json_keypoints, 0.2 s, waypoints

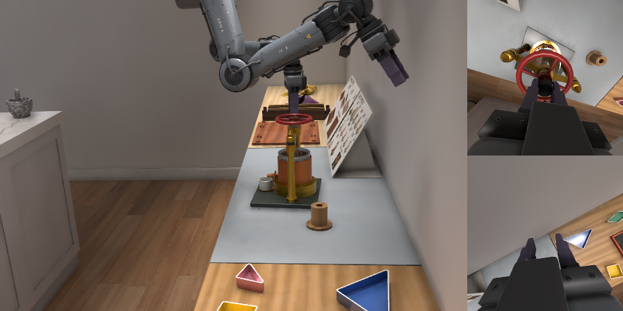R 530 -404 515, 52 -17 -84, -31 -95 0, 43. L 254 94 328, 0 0 -100, 17 -99 0, 28. Base. Camera 300 -1762 758, -14 94 -30, 99 13 -5
{"right": {"points": [468.4, -383.5, 615.8, 540.1, -374.2, 515.1, 520.5, -433.5, 515.0]}, "left": {"points": [253.6, 94.3, 448.4, 258.1, 70.5, 328.4, 250.0, 118.0, 328.4]}, "base": [0.0, 0.0, 0.000]}

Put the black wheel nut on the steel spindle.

{"right": {"points": [468.3, -383.8, 615.9, 540.1, -374.4, 515.2, 520.5, -433.8, 515.1]}, "left": {"points": [253.6, 95.2, 444.4, 255.7, 85.4, 324.4, 252.4, 105.1, 324.4]}, "base": [-0.1, -0.1, 0.000]}
